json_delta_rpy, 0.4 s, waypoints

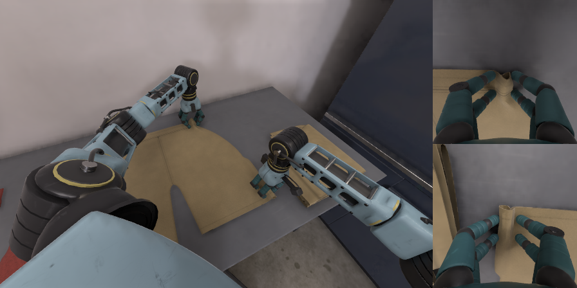R 426 73 216, -1 0 -100, -92 39 1, 25, tips 19 -16 131, 19 26 130, -19 26 130, -19 -19 131. L 518 493 217, 0 0 -100, 88 -47 0, 24, tips 19 18 131, 19 -23 131, -19 -23 131, -19 18 131. Base. Head 37 49. Camera 114 48 738, 52 40 -75, 60 -80 0

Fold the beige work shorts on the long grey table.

{"right": {"position": {"x": -4.6, "y": 2.1, "z": -2.5}, "rotation": {"roll": -0.3, "pitch": -0.2, "yaw": 0.1}, "grip": 0.17, "thumb": {"thumb_x": 0.0, "thumb_y": 9.5, "thumb_z": 0.0}, "index": {"index_x": 0.0, "index_y": 2.4, "index_z": 0.5}, "middle": {"middle_x": 0.0, "middle_y": 2.3, "middle_z": 0.5}, "ring": {"ring_x": 0.0, "ring_y": 7.7, "ring_z": 0.0}}, "left": {"position": {"x": -3.8, "y": 2.4, "z": -4.1}, "rotation": {"roll": -0.2, "pitch": -0.2, "yaw": 0.0}, "grip": 0.08, "thumb": {"thumb_x": 0.0, "thumb_y": -9.1, "thumb_z": 0.1}, "index": {"index_x": 0.0, "index_y": 7.1, "index_z": 0.0}, "middle": {"middle_x": 0.0, "middle_y": 1.1, "middle_z": -0.1}, "ring": {"ring_x": 0.0, "ring_y": -8.9, "ring_z": -0.9}}, "base": {"forward": 0.0, "left": 0.1, "turn_left": 0.0}}
